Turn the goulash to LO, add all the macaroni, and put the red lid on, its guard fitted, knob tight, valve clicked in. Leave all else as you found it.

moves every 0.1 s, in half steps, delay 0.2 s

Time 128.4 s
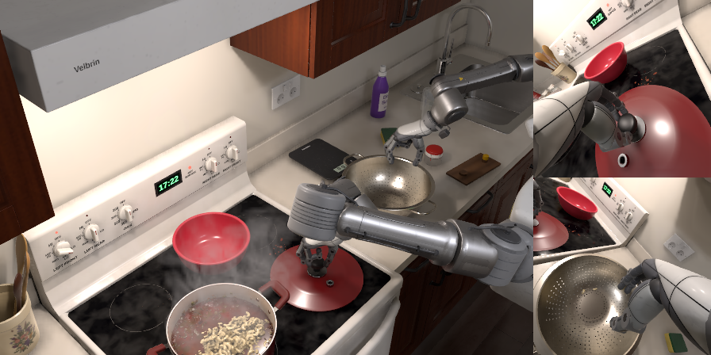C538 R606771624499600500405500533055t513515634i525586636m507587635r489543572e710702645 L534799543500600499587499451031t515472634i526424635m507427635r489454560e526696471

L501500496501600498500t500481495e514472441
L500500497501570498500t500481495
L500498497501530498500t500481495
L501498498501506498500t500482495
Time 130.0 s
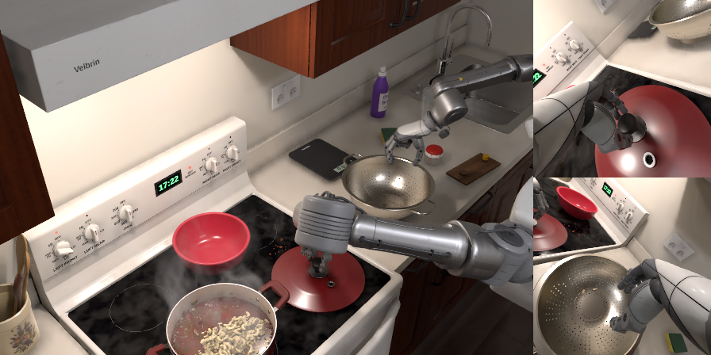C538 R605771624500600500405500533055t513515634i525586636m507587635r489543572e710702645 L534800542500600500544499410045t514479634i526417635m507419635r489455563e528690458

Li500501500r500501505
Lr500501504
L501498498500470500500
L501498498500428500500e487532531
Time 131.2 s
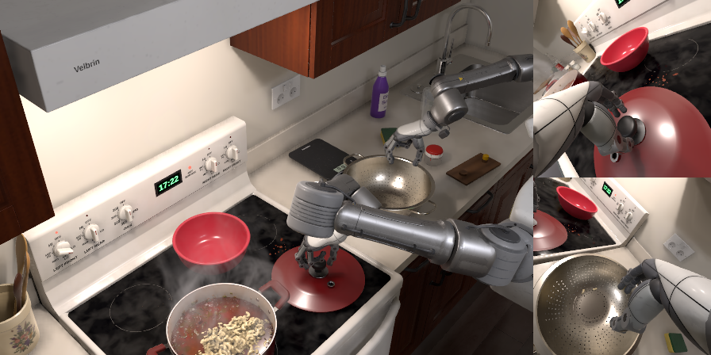C538 R606771625499600500405500533055t513515634i525586636m507587635r489543572e710702645 L534799543500600501593499538050t513482634i526416635m507416635r489456571e526702485

L501500498498398499500
L501500498500396500500
L500500497500398500500e500538518
L501498496500400500500
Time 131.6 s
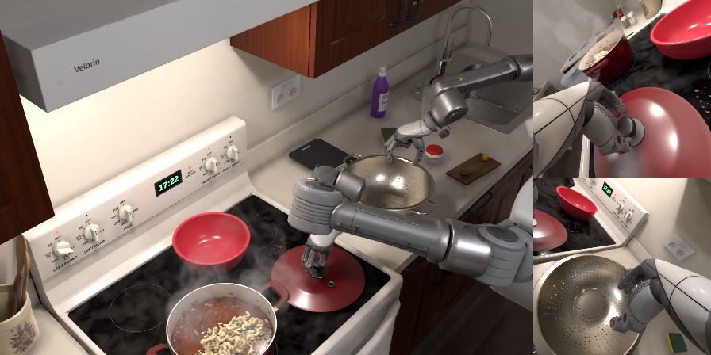C538 R606771625499600500405500533055t513515634i525586636m507587635r489543572e710702645 L534799543500600501548500588050t513482634i526416635m507416635r489456571e526711493

L503498497500400500500
L500500497500400500500
L500500497501398498500
Re494502500 L500500497503398500500e490526460
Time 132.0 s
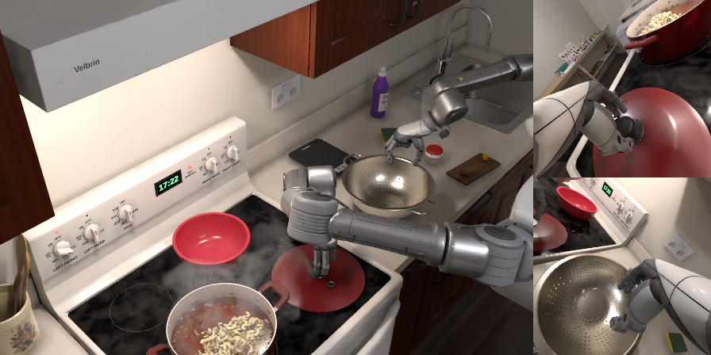C538 R606771625499600500405500533055t513515634i525586636m507587635r489543572e710701645 L534799543499600500473500596050t513482634i526416635m507416635r489456571e525718492

L498500496503400500500
L501498496501400498500
L501498496501398498500
L500500497502400501500
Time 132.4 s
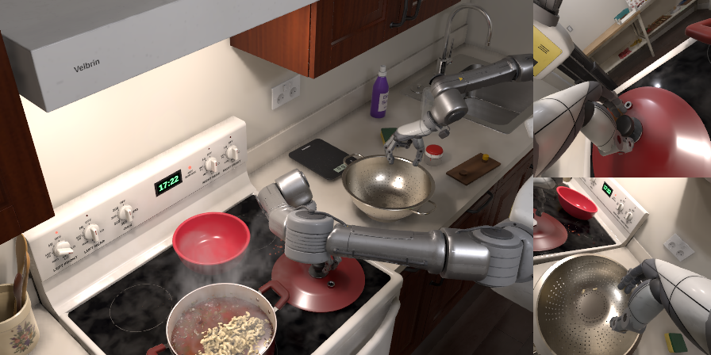C538 R606771625499600500405500533055t513515634i525586636m507587635r489543572e710701645 L534799543500600499409500541050t513482634i526416635m507416635r489456571e523723480

L500498497502400501500e498496416
L503498497503398500500
L503498497504398501500
L503498497504398501500
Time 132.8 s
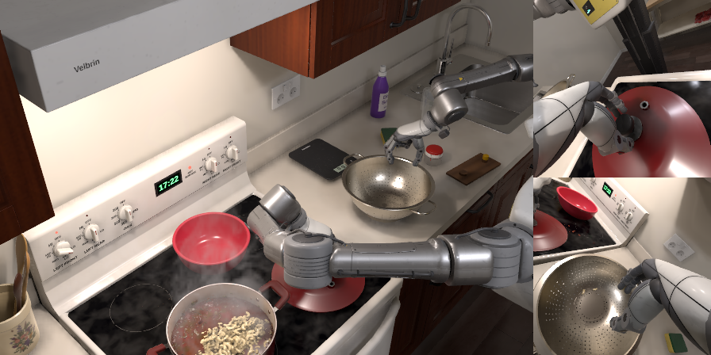C538 R605771624499600500405500533055t513515634i525586636m507587635r489543572e710701645 L534800543500600498406499466050t513482634i526416635m507416635r489456571e522722462

L503498497503398500500
L503498497502400501500
L503496500504430501500
L504496501504472501500
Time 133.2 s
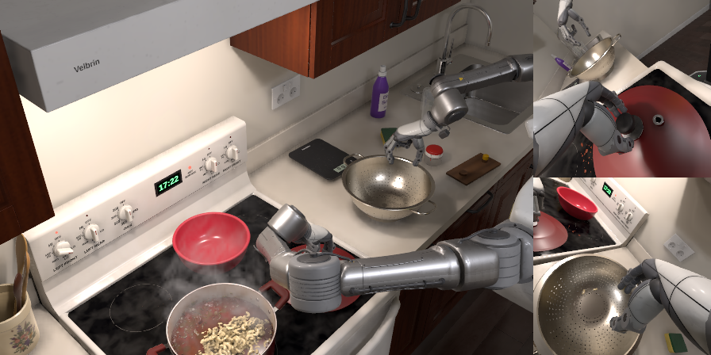C538 R605771624500600500405500533055t513515634i525586636m507587635r489543572e710701645 L534800542501600498448498415050t513482634i526416635m507416635r489456571e525717445

L503498500
hold
Li500501500
Lt501496500i500504500m500504500
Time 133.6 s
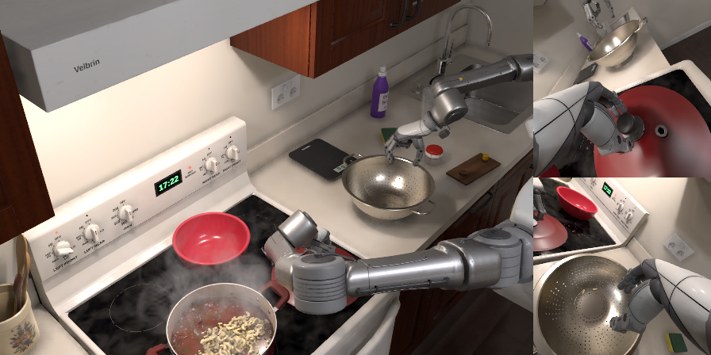C538 R605771625500600500405500533055t513515634i525586636m507587635r489543572e710702645 L534800543501600499459500409050t513482634i526416635m507416635r489456571e526715443

Lt501495500i500505500m500505500
Li500505500m500505500
Lt501496500i500505500m500505500
Li499500500m500505500
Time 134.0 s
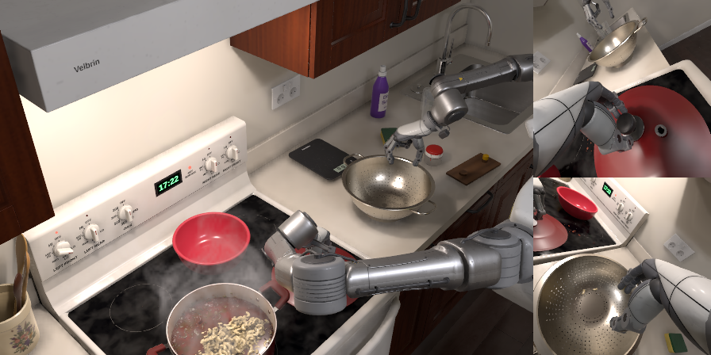C538 R605771624500600500405500533055t513515634i525586636m507587635r489543572e710701645 L534799542500600499459500409041t514478634i526420636m507421635r489456571e526715443

Lt500497500i500499500m500505500
Lt500497500m500505500
Lt501497500m500499500
Lt499500500i500502500m500501499
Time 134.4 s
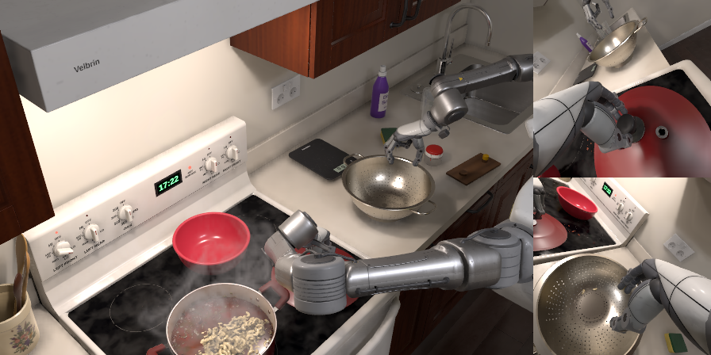C538 R605771624500600500405500533055t513515634i525586636m507587635r489543572e710701645 L534799543500600500459500409036t514475634i526421636m507425636r489456571e526715443

Lt500492498i499506499m500506498r500500499
Lt501484496i499509498m500510497r500500497
Lt501481495i499510498m500511496
L501498498500530500500t501487497i499506499m500508498r500500497
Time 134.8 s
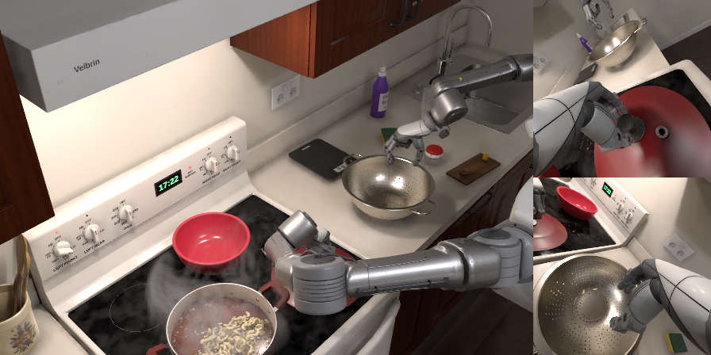C538 R605771624500600500405500533055t513515634i525586636m507587635r489543572e710701645 L534799543500600499459500409033t515473634i525424635m507425635r489456570e526715443

L501498498500572500500t500488497r500500497
L501500498500596500500t501486497r500500497
L503500500500602500500t501483496i499507498m500509497r500499497e484524583
L503498500499602502500t501481495i499508498m500511496r500499497
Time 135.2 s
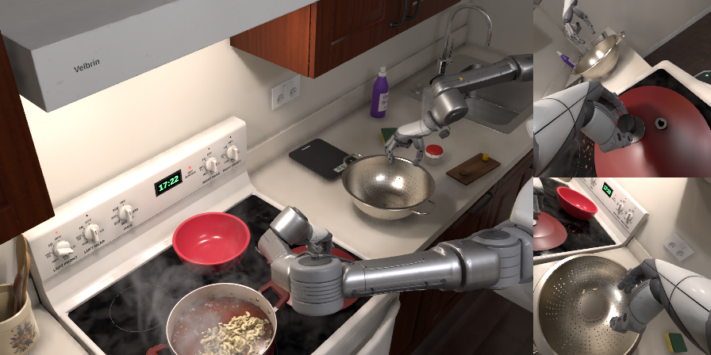C538 R605771624500600500405500533055t513515634i525586636m507587635r489543572e710701645 L534799542500600500418500443032t515473634i525424635m507426635r489456565e524721450

L503500500499602502500t501481495i499509498r500499497
L501500498499602502500t501481495r500499497
L501498498499602502500t501481495
L501498498497602500500t501481495r500499499
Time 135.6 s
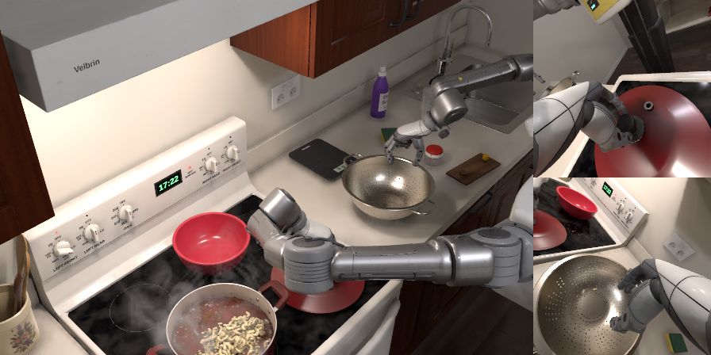C538 R605771625500600500405500533055t513515634i525586636m507587635r489543572e710701645 L534799542500600501400500507032t515473634i525424635m507426635r489455562e522723468

L501500498497604503500t501481495r500499499
L501498498497604503500t501481495
L501498498497602503500t501481495
L501500498499602502500t501481495e513474556
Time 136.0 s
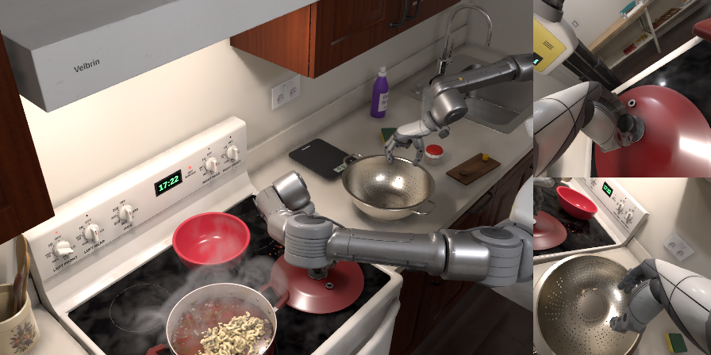C538 R606771625500600500405500533055t513515634i525586636m507587635r489543572e710701645 L534799542500600501434499575032t515473634i525424635m507426635r489454560e524722485

L501498498499602502500t501481495
L501498498500604503500t500481495
L498498499500604503500t500481495
L498498499499602502500t500481495
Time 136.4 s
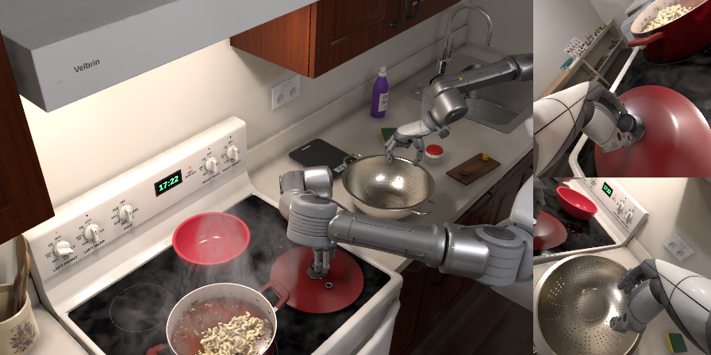C538 R606771625500600500405500533055t513515634i525586636m507587635r489543572e710701645 L534800543501600501505499600032t515473634i525424635m507426635r489454560e526716493

L501498498499602502500t500481495e504462498
L501498498502602501500t500481495
L500498497502602501500t500481495
L500498497499602502500t500481495
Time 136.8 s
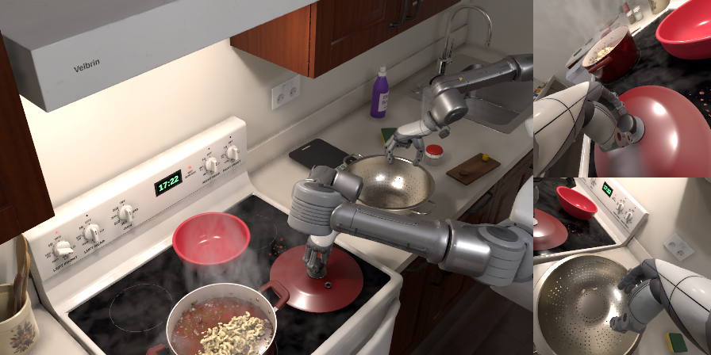C538 R606771625500600500405500533055t513515634i525586636m507587635r489543572e710701645 L534800543501600501573499568032t515473634i525424635m507426635r489454560e526708491

L501498498500602500500t500481495e497466448
L501498498500600500500t500481495
L503498497502600501500t500481495
L501498496503602500500t500481495e502476409
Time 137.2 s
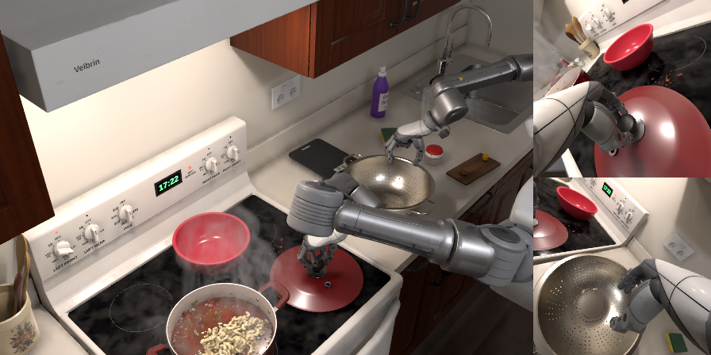C538 R606771625499600500405500533055t513515634i525586636m507587635r489543572e710702645 L534800543501600499600499497032t515473634i525424635m507426635r489454560e525700480

L501500496501602498500t500481495
L501500496501602498500t500481495
L501500496501600498500t500481495e512472439
L500498497501570498500t500481495
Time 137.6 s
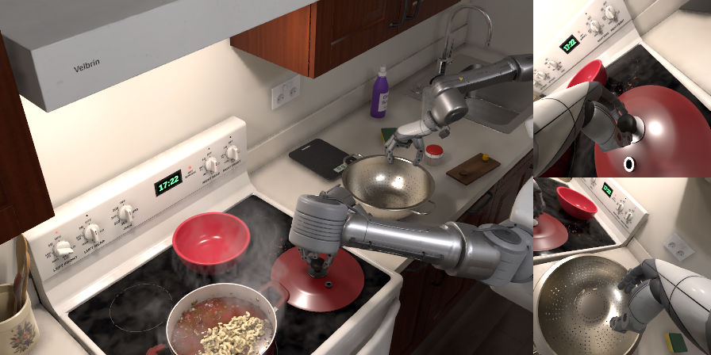C538 R606771624499600500405500533055t513515634i525586636m507587635r489543572e710702645 L534800543500600499569499428032t515473634i525424635m507426635r489454560e526695460

L498498499501528498500t500481495m499510497
Lt500482495i500507498
Lt499487497i500504499m500507498
Lt499488497m500506498
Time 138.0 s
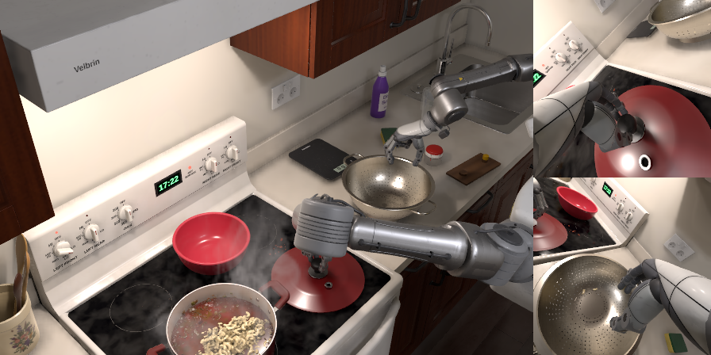C538 R605771625500600500405500533055t513515634i525586636m507587635r489543572e710701645 L534800542500600499543499410032t515473634i526424635m506426635r489454560e528691457

Lt500495499i499502500m500503499
Lt500500499i499500500m499500500
Lt500501500
Li500499500m500499500
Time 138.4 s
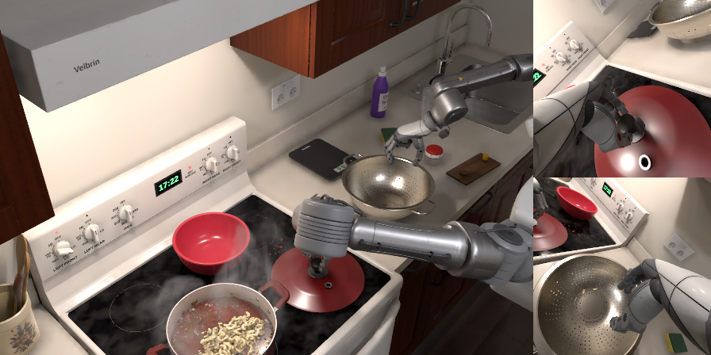C538 R605771624500600500405500533055t513515634i525586636m507587635r489543572e710701645 L534800542501600499544499410034t515474634i525423635m506426635r489454560e528691457

Lt500500501
Lt500501500i500498500m501498500
Lt499505500i500494500m500493500r500501502
Lt499507500i500493500m500492500r500501505
